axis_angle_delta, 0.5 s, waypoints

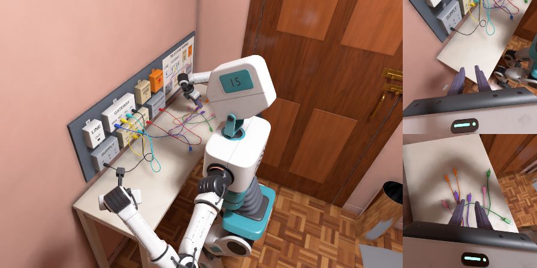R 439 -459 85, -20 -46 -86, -92 40 0, 31. L 330 420 233, 38 -45 -81, -77 -64 0, 31. Base. Camera -147 877 1117, 29 -70 -66, -90 -43 6

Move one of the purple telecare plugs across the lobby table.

right position: -1.5 -3.4 -5.3; rotation: 0.41 -0.35 0.85 0.5; gripper: 1.8
left position: 0.0 -0.1 0.0
base: 0.0 0.0 0.0
